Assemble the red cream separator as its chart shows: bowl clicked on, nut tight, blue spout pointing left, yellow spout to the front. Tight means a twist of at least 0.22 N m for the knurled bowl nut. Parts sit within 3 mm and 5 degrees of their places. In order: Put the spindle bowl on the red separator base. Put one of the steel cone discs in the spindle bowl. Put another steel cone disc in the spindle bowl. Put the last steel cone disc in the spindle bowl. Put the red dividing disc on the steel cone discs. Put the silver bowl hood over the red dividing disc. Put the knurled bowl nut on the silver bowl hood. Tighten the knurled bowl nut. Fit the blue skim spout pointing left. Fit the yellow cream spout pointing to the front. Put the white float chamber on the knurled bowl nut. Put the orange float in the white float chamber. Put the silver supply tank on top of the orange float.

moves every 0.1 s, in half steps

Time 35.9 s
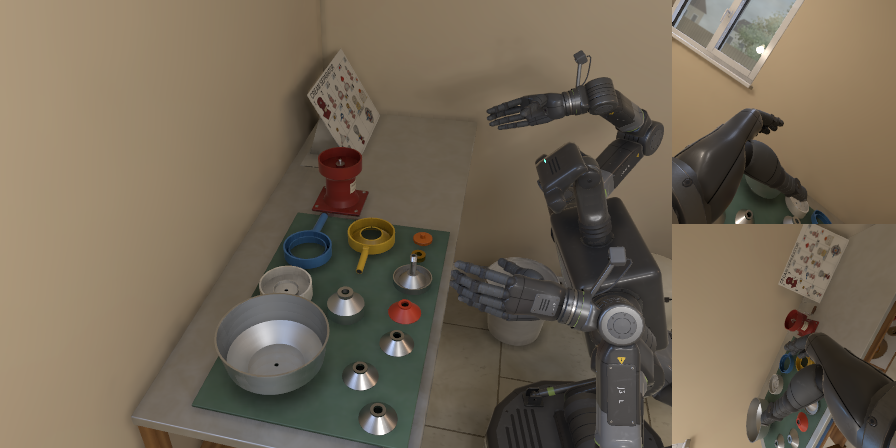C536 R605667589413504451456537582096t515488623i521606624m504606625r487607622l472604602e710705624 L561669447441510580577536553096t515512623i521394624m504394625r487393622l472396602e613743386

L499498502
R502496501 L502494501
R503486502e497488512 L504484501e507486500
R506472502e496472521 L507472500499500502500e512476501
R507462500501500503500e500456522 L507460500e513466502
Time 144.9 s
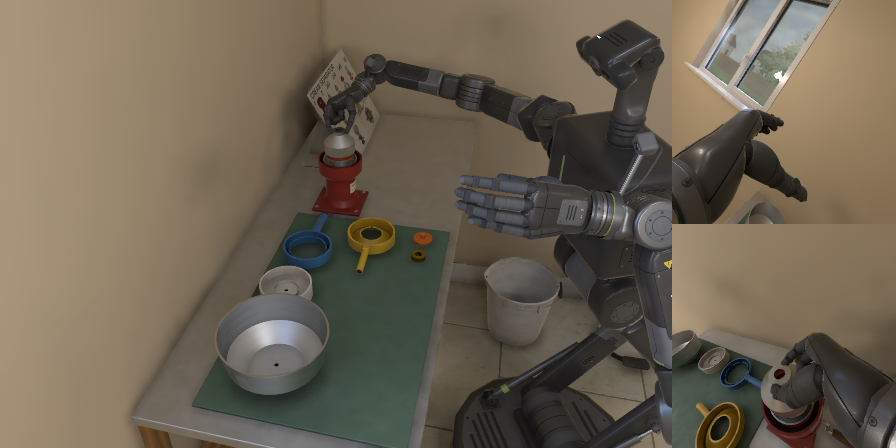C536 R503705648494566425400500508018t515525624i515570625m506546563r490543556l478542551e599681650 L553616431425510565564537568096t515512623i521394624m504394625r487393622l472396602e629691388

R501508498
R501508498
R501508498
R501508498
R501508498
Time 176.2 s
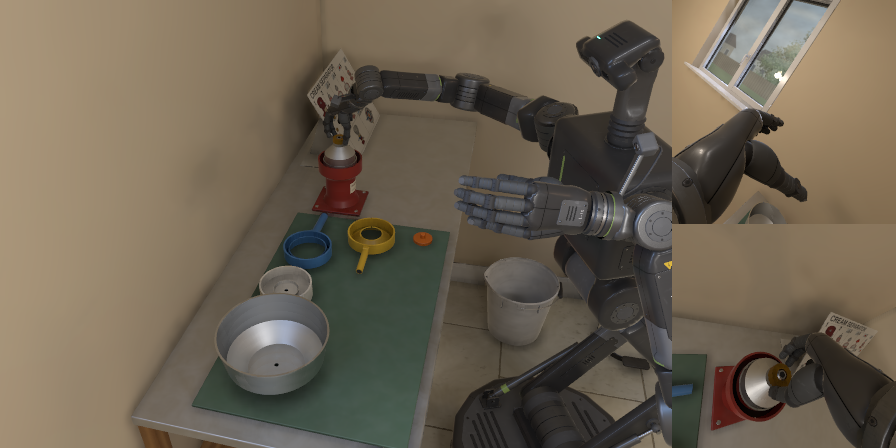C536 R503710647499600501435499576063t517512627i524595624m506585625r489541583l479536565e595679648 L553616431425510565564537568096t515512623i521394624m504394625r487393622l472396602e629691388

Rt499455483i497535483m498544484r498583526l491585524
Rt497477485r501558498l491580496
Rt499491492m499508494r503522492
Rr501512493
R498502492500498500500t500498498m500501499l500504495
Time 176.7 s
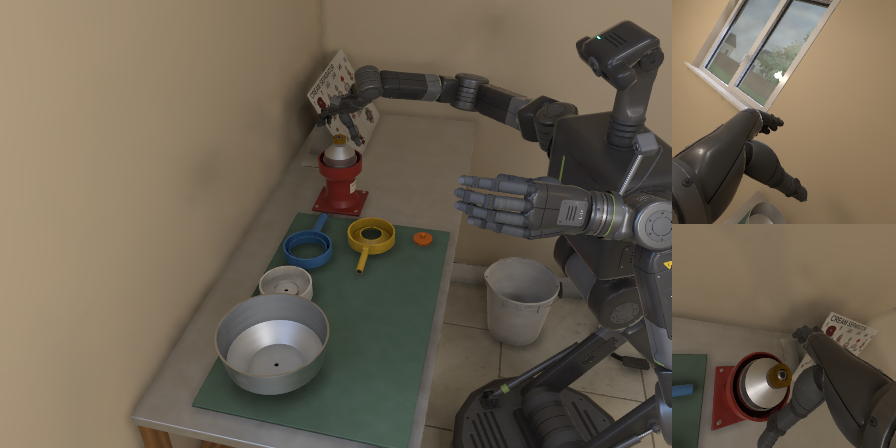C536 R503710647499600500435499576096t515465608i521629607m504630608r488625608l469623586e595679648 L553616431425510565564537568096t515512623i521394624m504394625r487393622l472396602e629691388

R493506478499496502500
R488510461498494503500t500499499
R482510445494490506500
R475512429492486509500
R470516415488480511500
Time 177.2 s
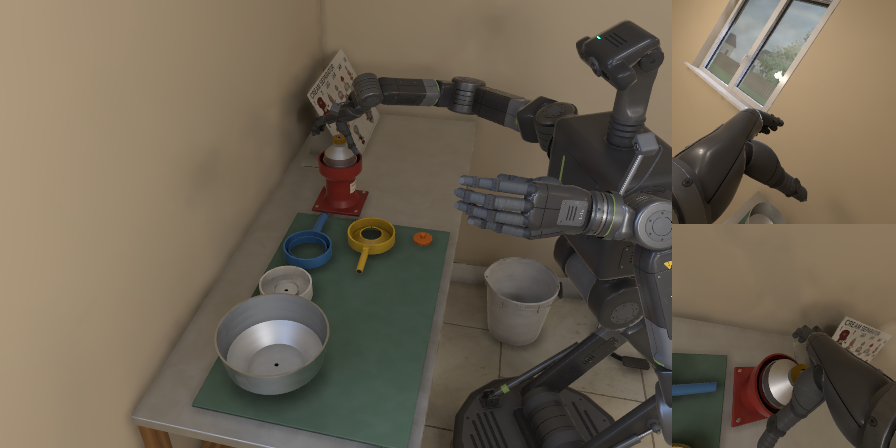C536 R499713636495600497430499571096t515464607i521629607m504630608r487631604l469625583e592681646 L553616431425510565564537568096t515512623i521394624m504394625r487393622l472396602e629691388

R466520406485476512500
R466524406481474514500
R468530407481472514500e489516491
R469538410480470513500
R471544414480472513500
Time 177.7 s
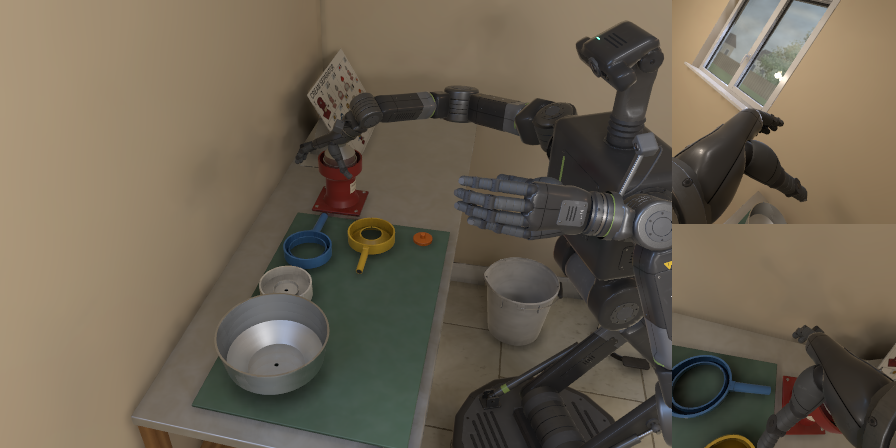C536 R490721611487597479415500552096t515464607i521629607m504630608r487631604l469625583e588686643 L553616431425510565564536568096t515512623i521394624m504394625r487393622l472396602e629691388

R473554417479472510500
R473560422479474510500
R472564426480476508500
R477566434483478508500
R480562446487482506500
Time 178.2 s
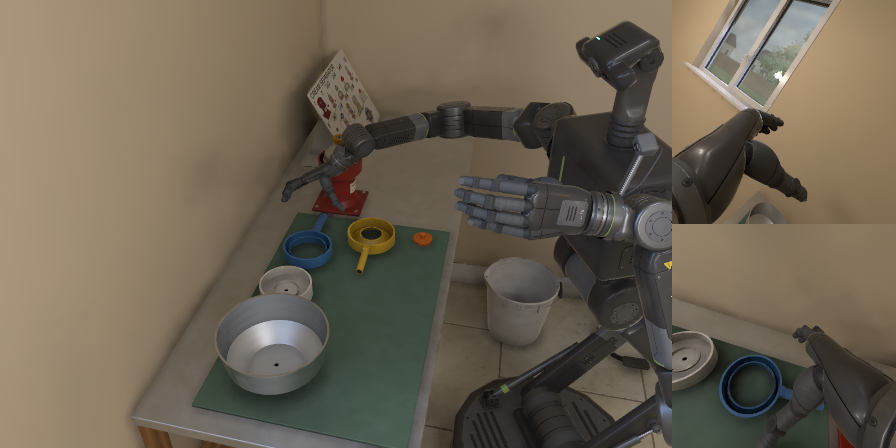C536 R482736590487591460405500531096t515464607i521629607m504630608r487631604l469625583e583696637 L553616431425510565564536568096t515512623i521394624m504394625r487393622l472396602e629691388

R487554462491488503500
R492540476494494501500
R496526485
R500512493499500502500
R501502498
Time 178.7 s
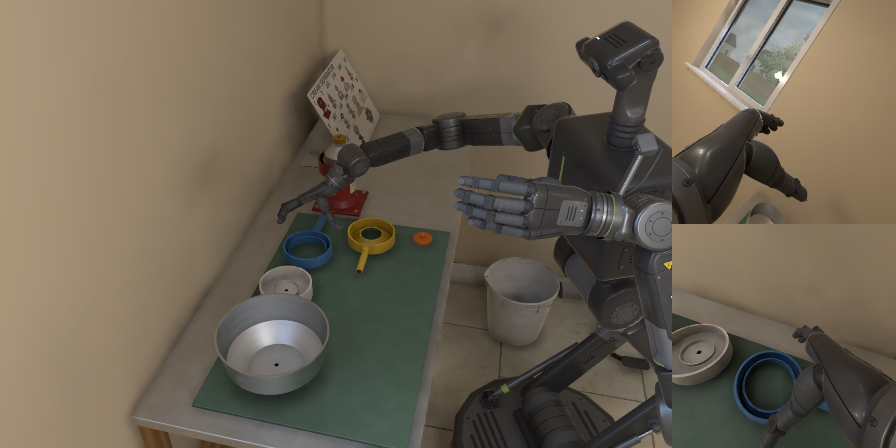C536 R480746583488588454403500526096t515464607i521629607m504630608r487631604l469625583e581701633 L553616431425510565564536568096t515512623i521394624m504394625r487393622l472396602e629691388

hold
hold
hold
R498514489
R496530478
R496542473
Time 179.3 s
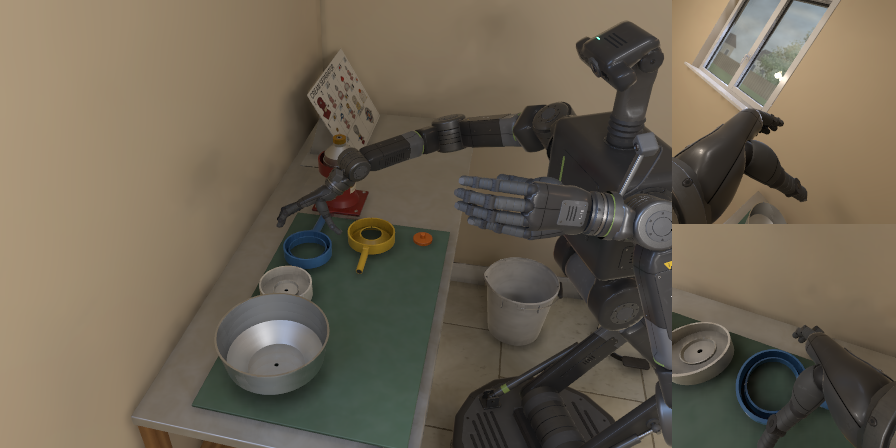C536 R480749581488588455403500526096t515464606i521629607m504630608r487631604l469625583e581703631 L553616431425510565564536568096t515512623i521394624m504394625r487393622l472396602e629691388

R496538478e491512482
R498536484
R499528490
R502518497
hold
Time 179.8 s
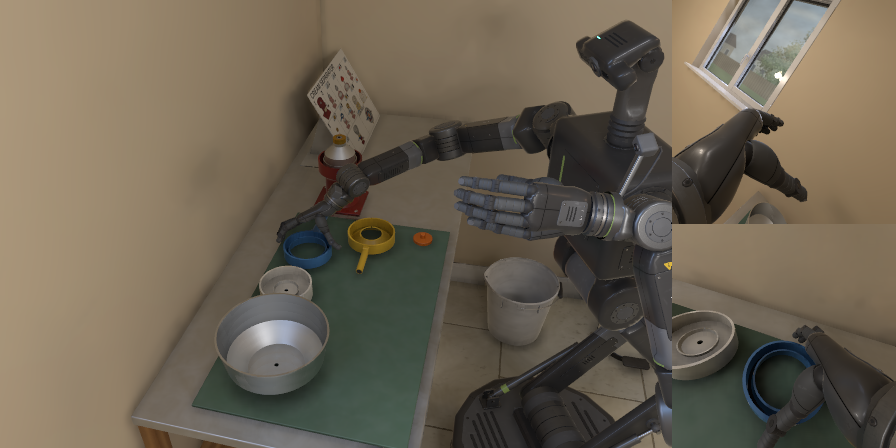C536 R479758577488588455403500526096t515464606i521629607m504630608r487631604l469625583e579706627 L553616431425510565564536568096t515512623i521394624m504394625r487393622l472396602e629691388

hold
Rt500503503i500497503m500497503r500497503l501498503
Rt500505505i500495505m500495505r500495505l501496505
R500498500i500496504
Rt500503503i500495504m500495504r500495504l501496505
Rt500502502i500494504m500495504r500495504l501495505
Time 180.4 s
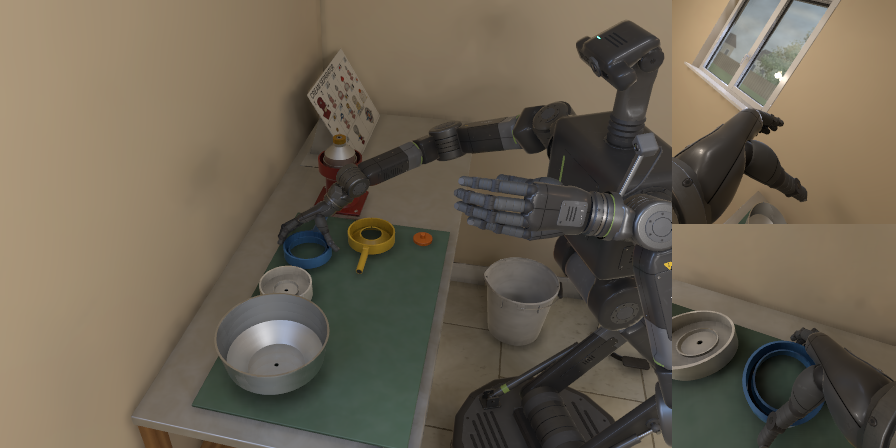C536 R479757577488588455403500526096t515469611i521624612m504624613r487625610l471620589e579706627 L553616431425510565564536568096t515512623i521394624m504394625r487393622l472396602e629691388

Rt500502502i500495504m500495504r500495504l501495505
Rt500503502i500496504m500495504r500495504l501496504
Rt500503502i500496503m500495504r500495504l501496503
Rt500503502i500494504m500495504r500495504l500496504
Rt500502501i500496502m500499500r500494504l500495504
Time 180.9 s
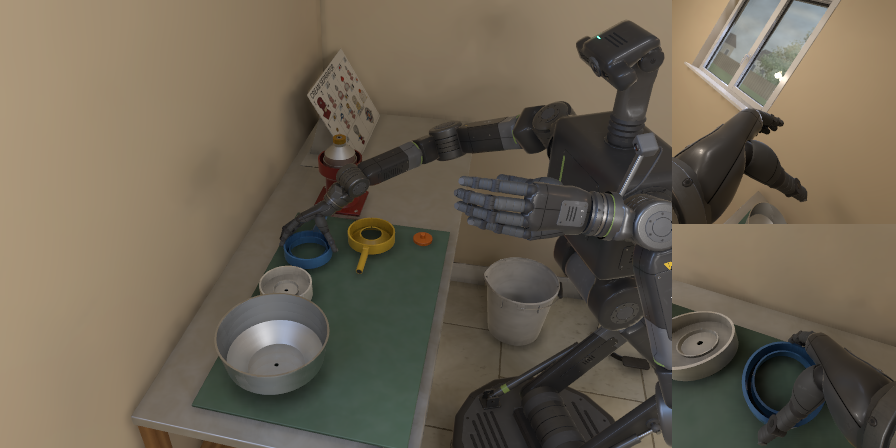C536 R479757577488588455403500526096t515472614i521618617m504619619r488617616l472613596e579706627 L553616431425510565564536568096t515512623i521394624m504394625r487393622l472396602e629691388

Rt500509504i499494502m500497499
Rt501517507i499490503m500495499
Rt500518508i499489504m500494501r500495502
Rt499519507i499486506m500491503r500494502l500499501
Rm500490504l500498502
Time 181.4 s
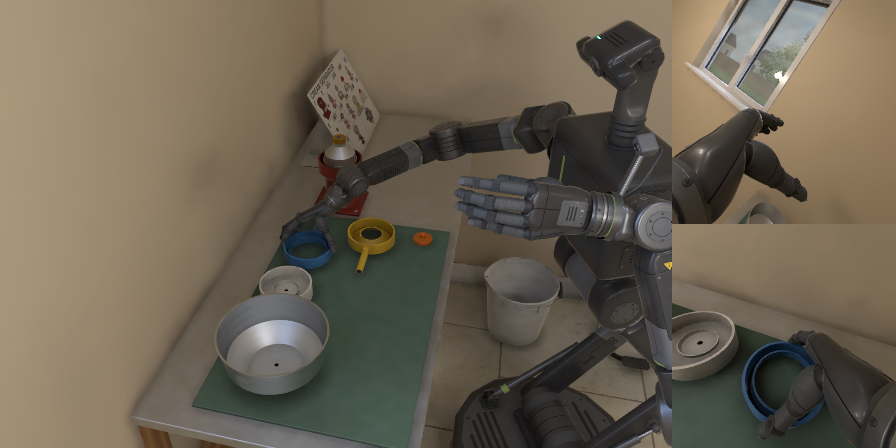C536 R479757577488588455403500526096t516476617i521618617m504618618r487615617l472610598e579706627 L553616431425510565564536568096t515512623i521394624m504394625r487393622l472396602e629691388

Ri499486506
Rt497517506r501494502
hold
R502490501
R502474501501502498500
R504450505500508500500t496516505
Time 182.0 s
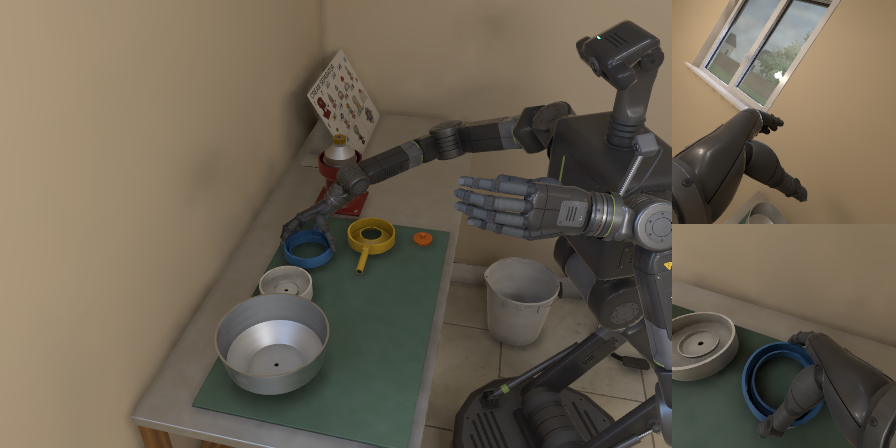C536 R479755577488588455404500526096t516476617i521618617m504618619r487615617l472609599e579705628 L553616431425510565564536568096t515512623i521394624m504394625r487393622l472396602e629691388

R508428510500516500500
R514410519500524500500
R519396525500530500500
R523392537500534500500
R523396544500536500500t495515504m501490502r502493502l501498501e508458527
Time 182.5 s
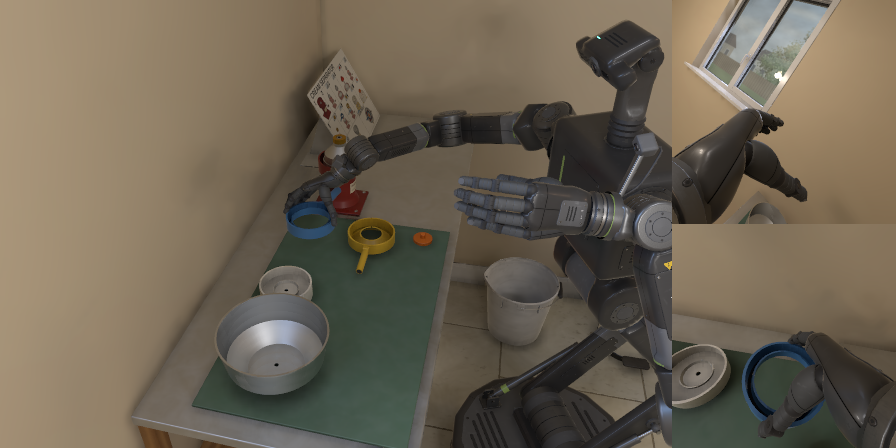C536 R482733583478588459412500547096t516476617i521618617m504618619r487615617l472609599e582698634 L553616431425510565564536568096t515512623i521394624m504394625r487393622l472396602e629691388

R525404550501538498500
R524410554501540498500
R521414559498540499500
R520422564498540499500
R521428567501540498500
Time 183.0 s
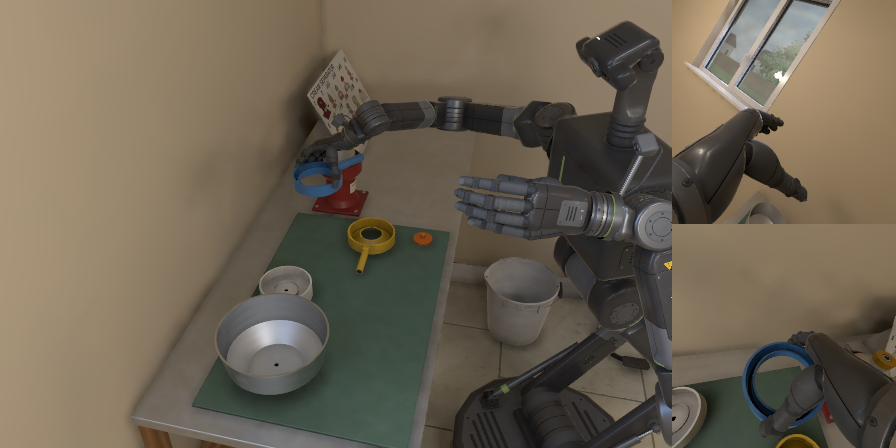C536 R487710598464588468434500575096t515477617i522618617m504618618r488615617l472608600e583690639 L553616431425510565564536568096t515512623i521394624m504394625r487393622l472396602e629691388

R518434570501538498500t495513504m501489503r501492503l499499501
R519438577501538498500
R518446581501540498500
R519456587500540500500e508476510
R522468594500540500500t495512504r502491503e514478514
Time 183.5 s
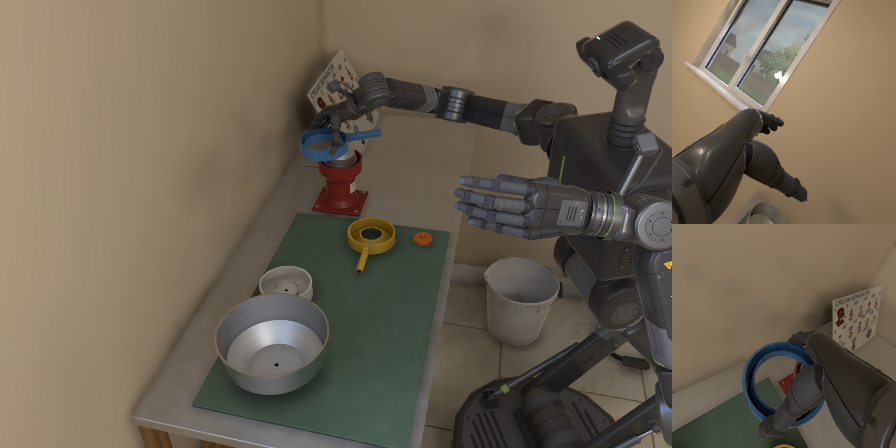C536 R492696618456588483464500593096t515477617i522618617m504618619r487615617l471608600e584684641 L553616431425510565564536568096t515512623i521394624m504394625r487393622l472396602e629691388

R526486599501540498500e521482519
R530508599501540498500e527492520
R532534593500538500500
R531562576500534500500
R528576555501530498500
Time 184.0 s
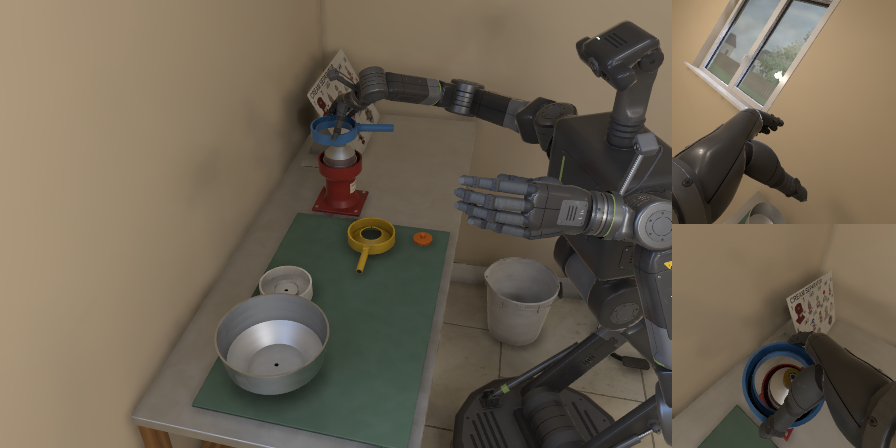C536 R499701643453588498498501600096t514476617i522617618m504618619r488615617l471608600e592683646 L553616431425510565564537568096t515512623i521394624m504394625r487393622l472396602e629691388

R521574530501524498500
R512562515500514500500
R505546503500506500500t496512504i498487505m501491503r501491503l501499501
R503526499
R501510498
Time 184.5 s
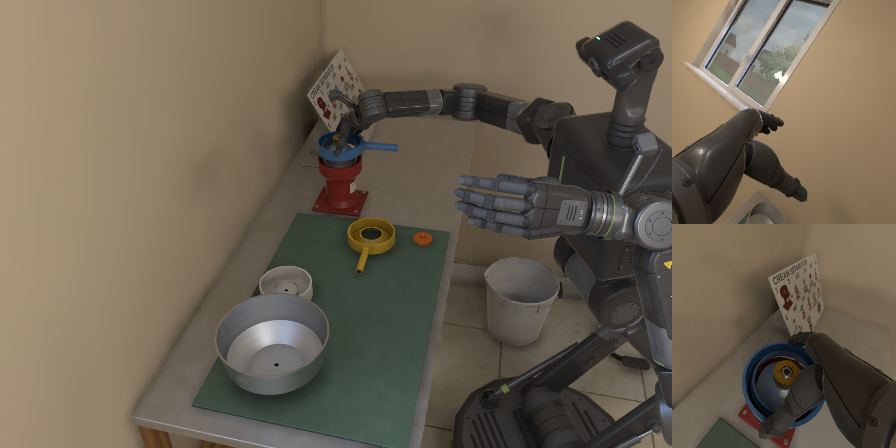C536 R502716648453588504510501600096t515476617i521617618m504618619r487614618l471608600e595686647 L553616431425510565564537568096t515512623i521394624m504394625r487393622l472396602e629691388

hold
hold
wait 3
Rm501491502r502490503l501498501
R499496497
hold
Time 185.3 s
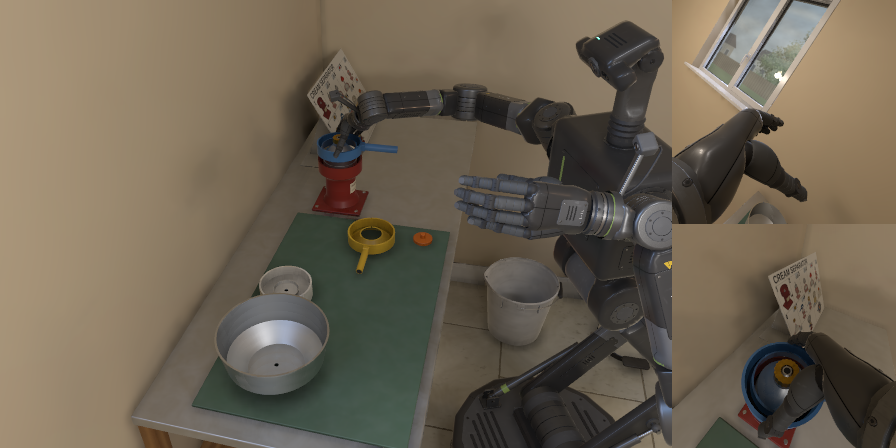C536 R502716648453588504509501600096t516476617i521617618m504617619r488614618l472607600e595686647 L553616431425510565564537568096t515512623i521394624m504394625r487393622l472396602e629691388

hold
hold
R503508499500498500500
R504516498500494500500
R504518498
R501512498
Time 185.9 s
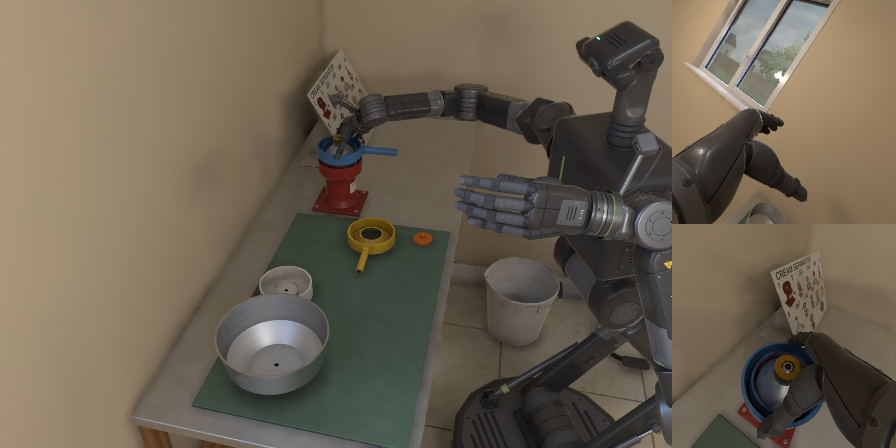C536 R502719647453588503507501600096t517475617i521617618m504617619r488613618l472607601e596686648 L553616431425510565564537568096t515512623i521394624m504394625r487393622l472396602e629691388

R501508498t492513504m502492502
R501508498
R500508500
R500508500
hold
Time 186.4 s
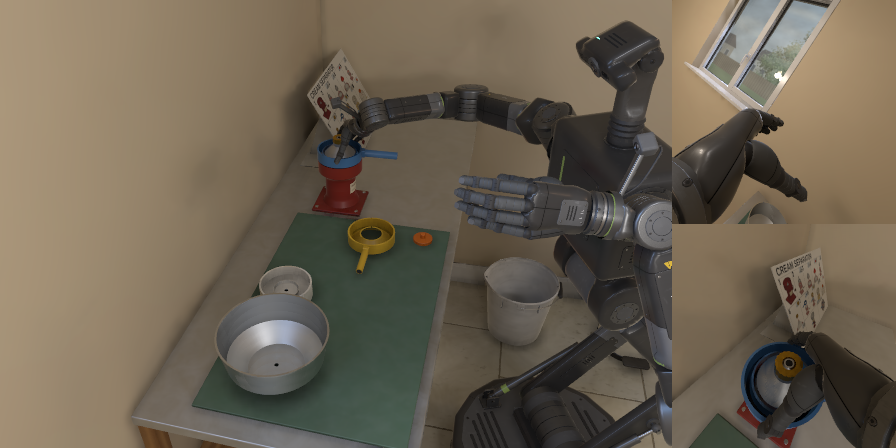C536 R502721647453588503507501600096t516475617i521617618m505617619r488614618l472607601e596687648 L553616431425510565564537568096t515512623i521394624m504394625r487393622l472396602e629691388

hold
Ri498488504r501490504
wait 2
Rt497507503i499494503m500496501r501494502
Rt501500500i500500501m500500501r500500499l500501500
Rt498499499i500501499m500501499r500501499l500501499
Rt501498499i500501499m500502499r500502499l500502499
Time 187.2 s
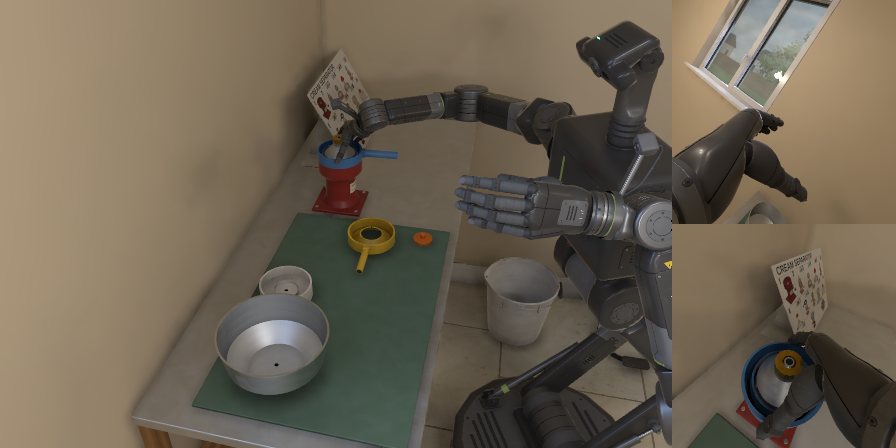C536 R502722647453588503507500600096t517474616i522619617m505619619r488616617l472607600e596687647 L553616431425510565564537568096t515512623i521394624m504394625r487393622l472396602e629691388

Rt501497498i500501498m500502498r500502499l500503498
Rt498497498i500502498m500502498r500502498l500503498
Rt498494494i499508493m500507493r500510491l500510491
Rt497492491i499511490m500510491r500513488l499513488
Rt500494492i499509492m499509492
Rt500497496r500506495
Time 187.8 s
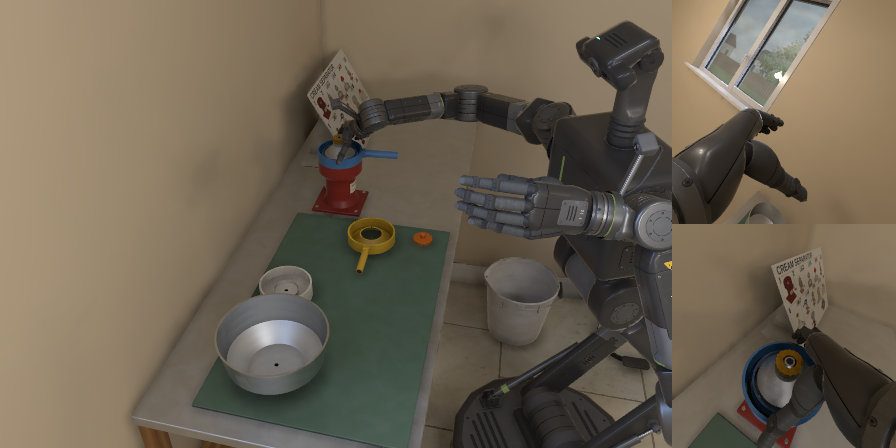C536 R502722647453588503507501600096t515464607i521629607m505629610r488628606l471620589e596687647 L553616431425510565564537568096t515512623i521394624m504394625r487393622l472396602e629691388

Ri500501500l499504495
Rl499504495
hold
Ri500499500
hold
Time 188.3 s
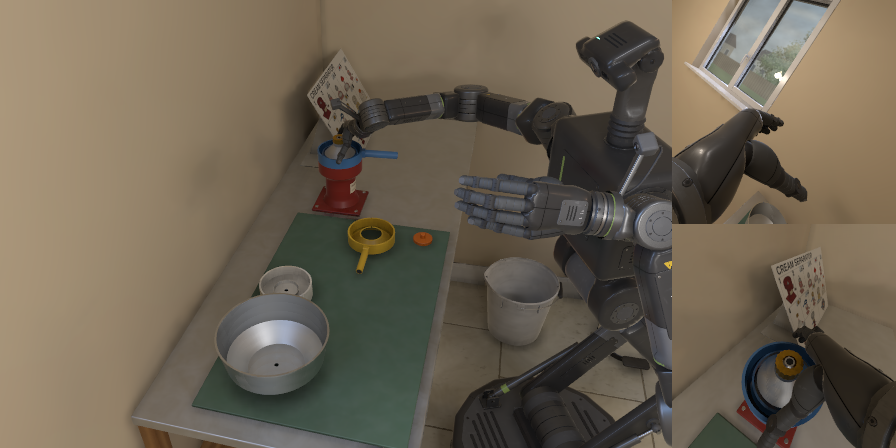C536 R502722647453588503507501600096t515464606i521630607m504631608r488631605l469625583e596687647 L553616431425510565564537568096t515512623i521394624m504394625r487393622l472396602e629691388

hold
R501490503500496500500
R502484504502490501500
R503482507502482501500
R503484507500474500500
R502486508500468500500
